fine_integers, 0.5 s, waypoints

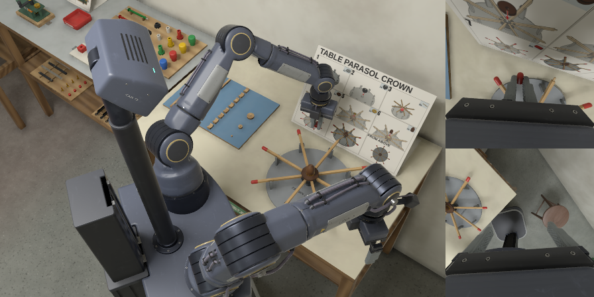R 404 -261 331, 0 0 -100, -15 -99 0, 110. L 571 253 94, -1 0 -100, 69 -72 -1, 11. Base. Camera 3 -648 1364, 15 59 -80, 94 -34 -8
40371,-26127,33127,-31296,2411,3,11000,57058,25270,9446,-29139,-11640,133,1144,0,0,0

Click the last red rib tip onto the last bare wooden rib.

40383,-26169,33134,-31290,2411,10,11000,63476,19539,6181,-30281,-8328,-59,43,2,1,2
